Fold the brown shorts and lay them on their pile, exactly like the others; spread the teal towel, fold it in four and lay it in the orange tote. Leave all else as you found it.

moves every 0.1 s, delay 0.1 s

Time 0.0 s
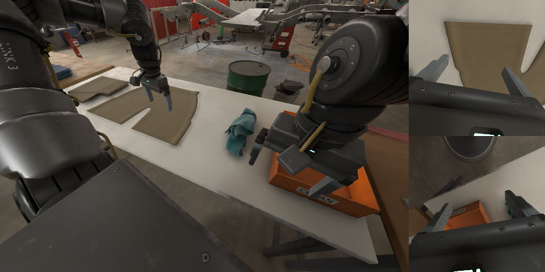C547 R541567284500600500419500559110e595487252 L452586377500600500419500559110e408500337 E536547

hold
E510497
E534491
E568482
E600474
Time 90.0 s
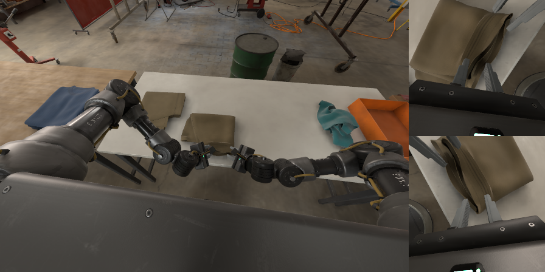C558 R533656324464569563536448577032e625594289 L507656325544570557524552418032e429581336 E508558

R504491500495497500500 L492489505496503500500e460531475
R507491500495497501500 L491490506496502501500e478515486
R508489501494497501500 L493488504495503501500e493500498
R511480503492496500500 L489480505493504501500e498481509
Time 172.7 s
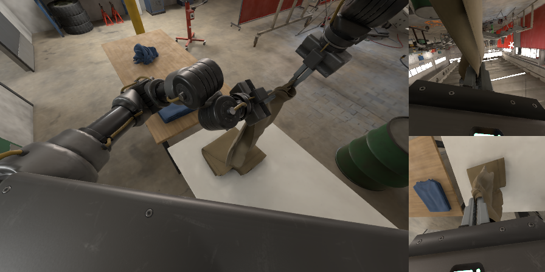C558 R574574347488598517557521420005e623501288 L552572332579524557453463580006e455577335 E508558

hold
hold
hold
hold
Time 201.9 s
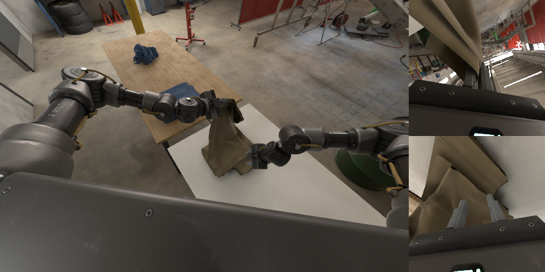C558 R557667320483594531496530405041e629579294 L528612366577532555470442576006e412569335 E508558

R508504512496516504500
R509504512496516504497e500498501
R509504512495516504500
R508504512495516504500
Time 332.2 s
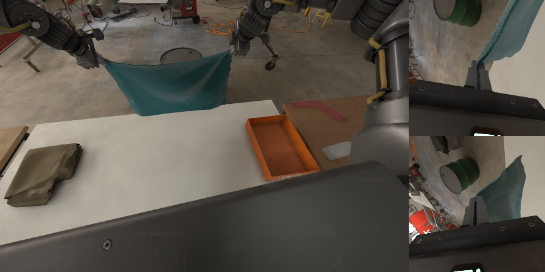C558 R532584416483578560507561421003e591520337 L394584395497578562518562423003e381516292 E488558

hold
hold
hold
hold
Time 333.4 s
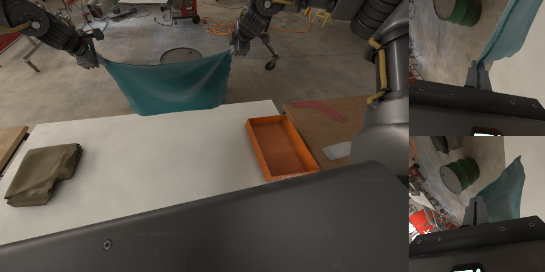C558 R532584416483578560507561421003e591520337 L394584395497578562518562423003e381516292 E488558

hold
hold
hold
hold
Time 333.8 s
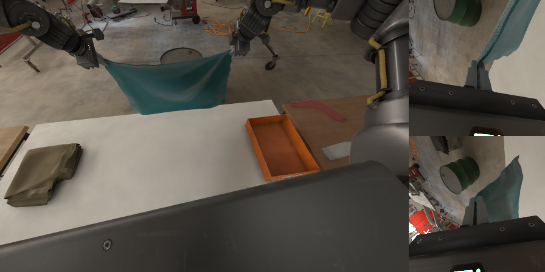C558 R532584416483578560507561421003e591520337 L394584395497578562518562423003e381516292 E488558

R501507500 L499506500501500499500
R502515500501501500500 L498515500
R502526500502501500500 L497526499503500498500
R501531499503500500500 L498531499504500498500e485525498
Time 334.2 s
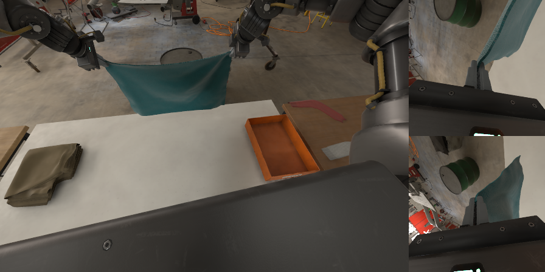C558 R532586416484578560506562422003e591522338 L393586395498578563518562424003e380518293 E488558

R502534495 L498533494503500497500e482527495
R502531489 L501531489502500497500
R503529482501500501500 L502529482501500497500
R504528477e511512499 L504528477501500497500
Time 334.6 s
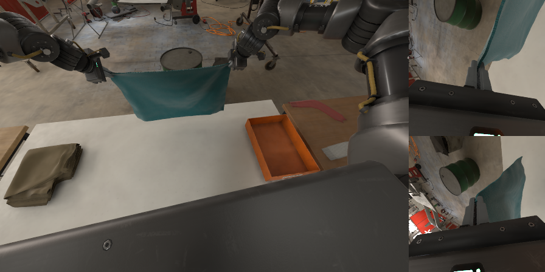C558 R533599414484577562507563423003e594529338 L393599393500576565520564426003e374527290 E488558

R505526474 L504526474501500497500
R504525473 L504524473
R504524472 L503524472500500498500
R504523472 L504523472500500498500
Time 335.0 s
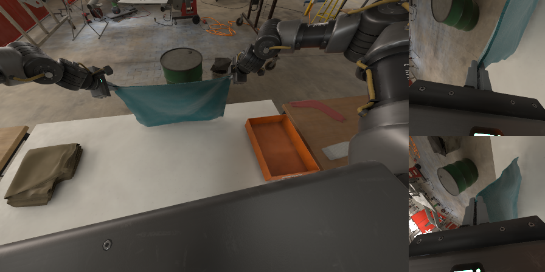C558 R534610405483576563506564423003e599534338 L394610383503575566523564426003e367533286 E488558

R505522472 L504523472501500497500
R504523472 L505522472501500497500
R504523472 L504523471500499497500
R504523473e504510500 L504523473500499497500
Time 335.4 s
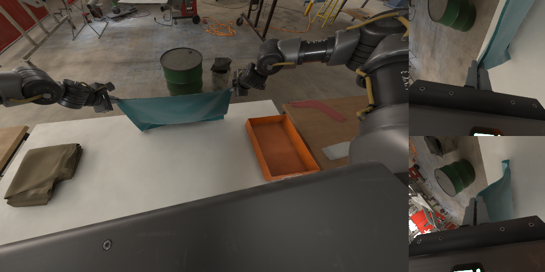C558 R536619394483576563506564423003e603539337 L396619372505575566525564427003e361538279 E488558

R504524473e503510499 L504524473500498497500e486522485
R504524473e504513499 L504524473500498498500e487524484
R504524473e505517499 L503524473500498498500e489519485
R505524473 L504524473500498497500
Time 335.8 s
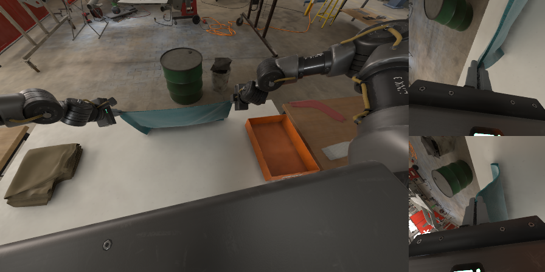C558 R538629383483576563506564423003e605544336 L398629361506575566529562427003e357546273 E488558

R505524473 L504524473500498497500
R504523474 L504524474501498497500
R504524474 L504524474501498497500
R504524474 L503525473500498497500
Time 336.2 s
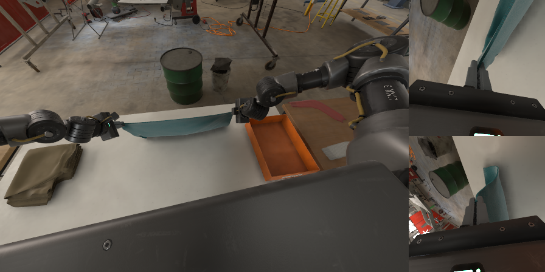C558 R539639372483576562506564423003e607551336 L399638351507574567533561428003e353552268 E488558

R504525474500500499500 L504524474
R504525474 L504525474500499498500
R504525474e504521495 L504525474500499498500
R504525474e508525491 L503526474499498498500
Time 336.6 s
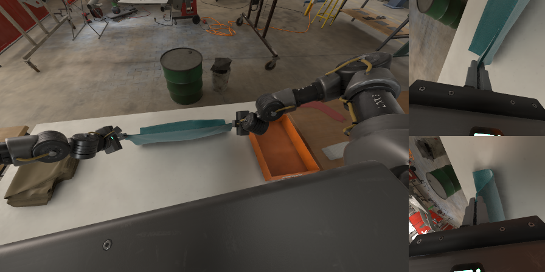C558 R541647363484577562506564423003e609560334 L401647342508574567535560429003e351560263 E488558

R504525475500500500500e515531485 L504525475499498498500e497521486
R504526474e518535481 L504526474e498524483
R503525475500500501500e516534479 L504525474500499498500
R502524475500499501500e516536476 L504525474500499498500
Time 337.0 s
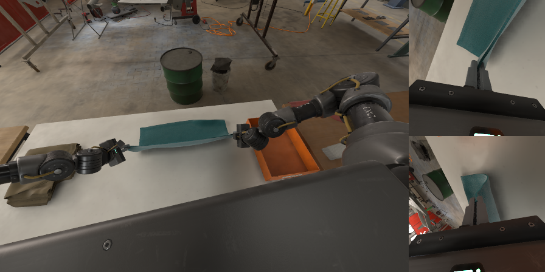C558 R543659351484577562506563423003e613572329 L403659330509575566538558428003e350569257 E488558

R503524476e514538474 L504525475500499498500
R504524476500500500500e509540474 L503525475500499498500
R504525476500500500500e503542474 L503526474499499498500
R503524477e500543472 L504526475
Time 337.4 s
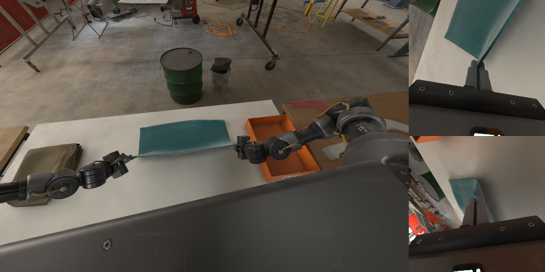C558 R544670341484578561506562422003e618587320 L404669320510575566541557429003e350576252 E488558

R504525477e499541470 L504526475499499499500
R504525478501500500500e497536473 L504526475
R504526477 L503526474499498499500
R503525477500500500500 L503525476
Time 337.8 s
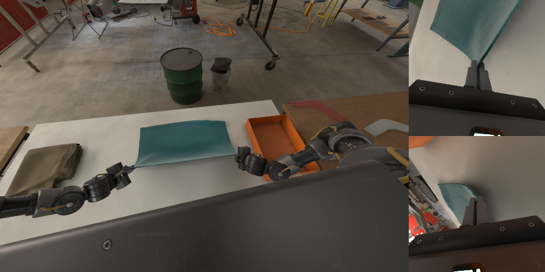C558 R546680331484578560507562421003e618603309 L406680310510575565542556428003e352584249 E488558

R502521480 L503520480500499499500
R502515486 L502515485500499499500
R501508493 L501508492
R501503497
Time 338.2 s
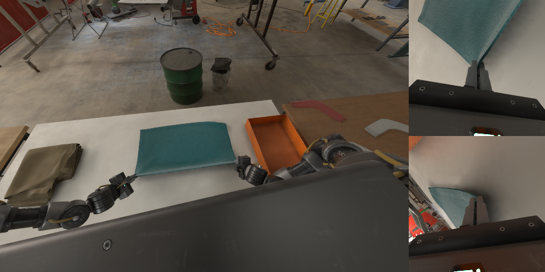C558 R547688323484578560507561421003e616610303 L407688302510576565544555429003e355591246 E488558

hold
hold
hold
hold
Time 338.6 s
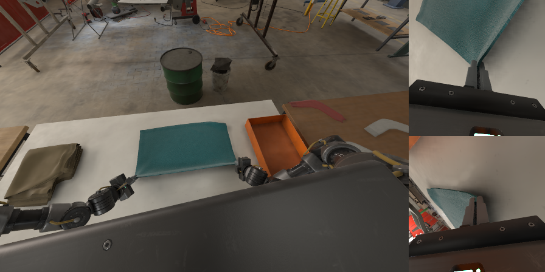C558 R547689322484578560506561421003e615611302 L407689301510576565544555429003e355591246 E488558

R500498496500500500519 L501498495499500499519
R501496490 L502496490
R503495481499500500500e504512480 L503495481499500500500e497498493
R504495475498500500510e507515471 L504495474498501500509e498496499
R505495476497500499500e509512471 L504495475497501500500e497494502
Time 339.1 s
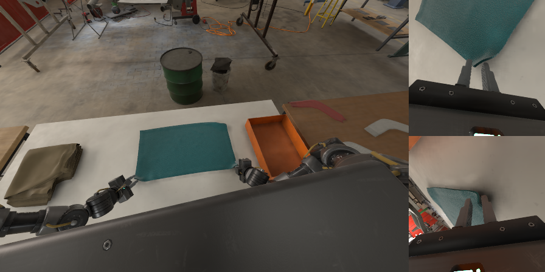C558 R547688319484579559507561421020e616613299 L408688298510576564544554428021e354591244 E488558

R504493482497500499504e509507476 L503493482497501499504e496491501
R502487490496499499500e509502482 L502487490496501499500e492486494
R500481494495499500503e509501485 L501480494495501499503e490480488
R500479497496500500500e508502486 L500478497496501500500e488481484
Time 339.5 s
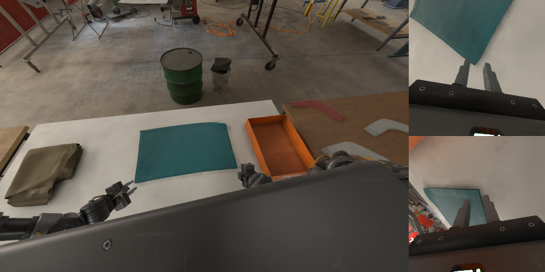C558 R549685311484582555508557418027e620617289 L409685289512579560544550425027e352587244 E488558

R500482498497500500500e505504485 L500481498497501500500e491485484
R500489499e501503489 L500489499e495491490
Re500502495 Le498496496
hold
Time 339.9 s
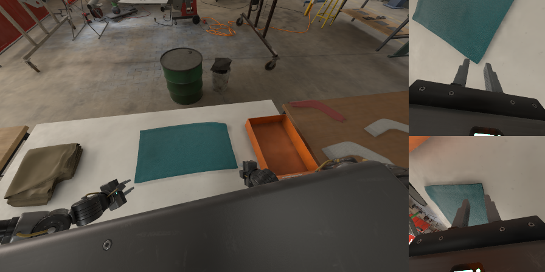C558 R549677310484585551508553415030e622617284 L409677289513582556543547423030e349581238 E488558

hold
R500500501
R500499501
R500498503 L500498503499497498500e499499498
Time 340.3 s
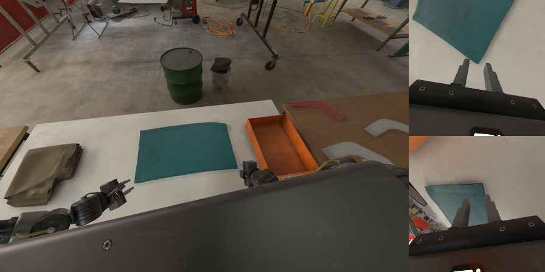C558 R549677310484584551508553415030e622617283 L409677288513582556543547423030e349581238 E488558

R499496506499500499503e502497503 L499496507497493496503e499498497
R497494511498500499500e506490511 L498492512496488493500
R496493514497500500506e508478523 L498490514495485492506
R497493513e511472532 L499491514496485493500
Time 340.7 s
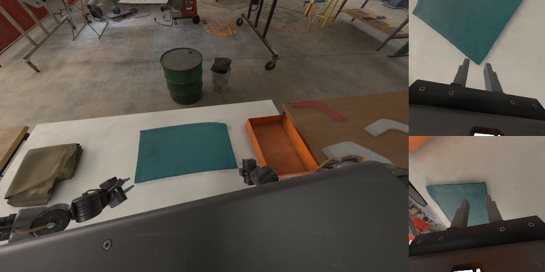C558 R548676312485585550509552415033e623616286 L409676291512583555552542425033e348580238 E488558

R496493511498499500500e510465537 L499492513496486494500
R496493509498499500500e507458543 L499493511496488494500
R496494507498500500500e502456546 L499493510497490494500
R499496504498500500500e494460543 L499495509497491495500
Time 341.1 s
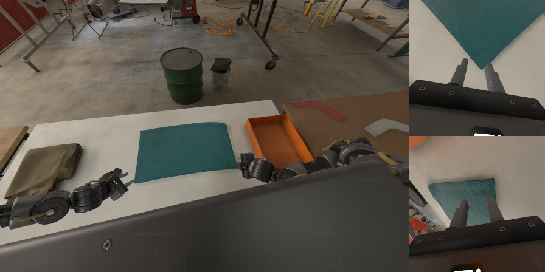C558 R547673318484586548509550414036e626603300 L408672296510585552569532435036e348577242 E488558

R500497503497500500503e488468538 L499495508497491495500
R502497505497500500505e483473535 L499495509497491495504
R503496509e476474536 L499494511496488494500
R502496512497500499506e472476536 L499492514495485493507
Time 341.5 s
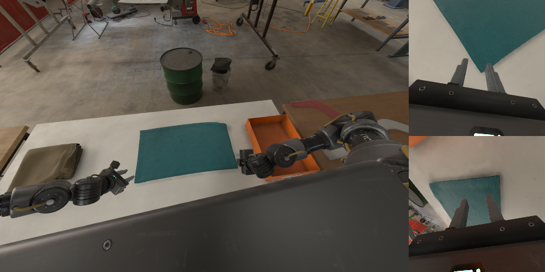C558 R546671321484587547509548413037e622590315 L408670299509586550579524444036e348574245 E488558

R500496515497500499500e474478528 L498491516495483491500
R499496516497500498503e480482523 L498492517495482491500
R499496516497500499500e486484515 L498494516494482491500
R498496516497500499500 L499494515494482491504
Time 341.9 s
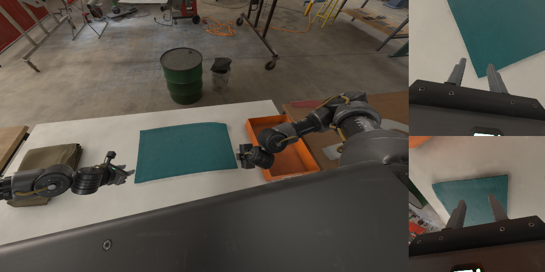C558 R546669326485588545509546412046e613581326 L407667305509588547590513459043e349571251 E488558

R498496516497500499500 L499495516495482491500
R497497517497499499504 L498496516495482491500
R497498517 L498498516495482491500
R498499517498500500500 L498498516495482491503
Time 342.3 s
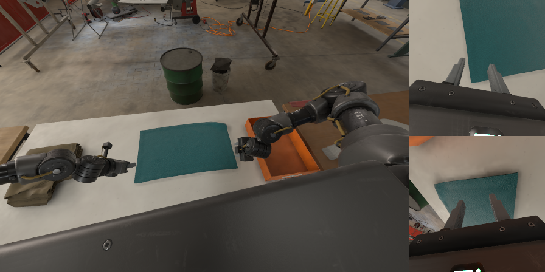C558 R545668332486590541510543410050e609576330 L406665311509590543598499482047e350568258 E488558

R498499517 L499499517496482492500
R498499517499500500500 L498499517497481493500
R497500518499500500500 L498500517498481493500
R497500518499500500503 L497500516499481493500
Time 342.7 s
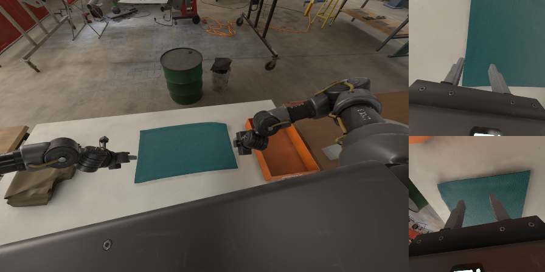C558 R544667340486591539510540409050e609574331 L405665319509591539598485511050e353568263 E488558

R497500518499500500500 L497500516499481493500
R497499518 L498500517499481493503
R497499518499500500500 L498500518499481492500e507501511
R498500518 L498500517498481492504e505499510
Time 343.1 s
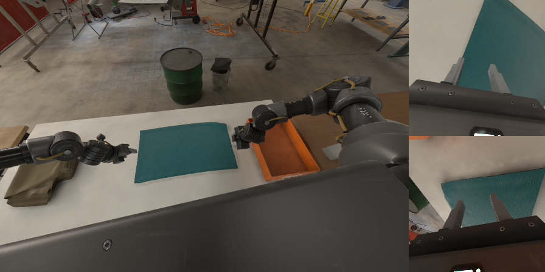C558 R543667347486592537510539408053e609573332 L405665326508591540590476537050e354569266 E488558

R498500518 L497499517498481493500e506501510
R497500518499500500500 L497500516499481493500e506502509
R497499519499500500503 L498500516499481493500e506502509
R497499519 L498500516499481493500
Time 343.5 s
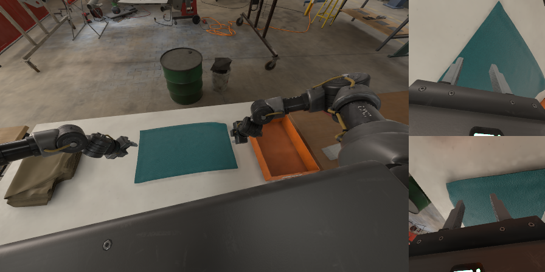C558 R542667354486592537510538408053e607571333 L404665332507591540577470557054e357569270 E488558

R497500519e493495505 L498499517498481493500
R497500519499500500500 L497500517498481493503
R497500519 L498500517499481493500
R497499519 L497500517499480493500
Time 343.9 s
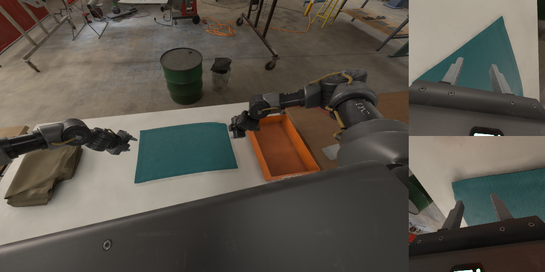C558 R540667363486593535510537408056e604570335 L402665339505592539552464577054e359570274 E488558

R498500519499500500500 L497500516499481493500
R497499519499500500503 L498499516499481493500
R497500519 L498500516498481493500
R497500519 L498500517498481493500
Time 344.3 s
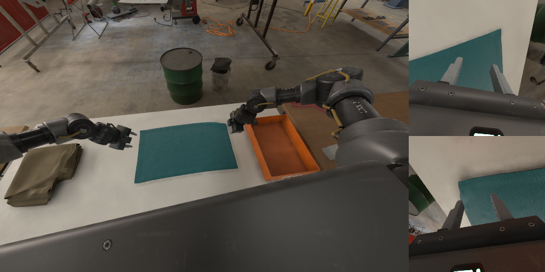C558 R539667370486593534511535407059e601569336 L401665346504592539526461588057e362572277 E488558

R498500520499499499500 L497500517499481493503
R497500519 L497500515499482493500
R497499517 L498500513499484494500
R498500512 L498500510499488496500
